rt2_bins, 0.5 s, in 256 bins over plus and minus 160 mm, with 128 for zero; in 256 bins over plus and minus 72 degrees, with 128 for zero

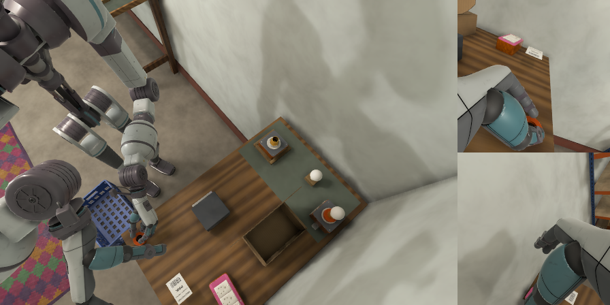R 661 -308 539, 76 19 -62, 7 -97 -21, 119, tips 21 -14 152, 30 130 154, 6 130 155. L 438 -312 41, 0 -80 -60, -100 -1 1, 9, tips 22 -36 154, 24 -76 155, 9 -55 93. Base. Camera 779 -163 1083, -18 31 -93, 87 50 0

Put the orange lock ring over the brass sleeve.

0 128 128 128 128 128 128 0 128 128 128 128 128 128 128 128 128 128 128 128 128 128 128 255 128 121 127 129 135 128 128 128 128 128 128 128
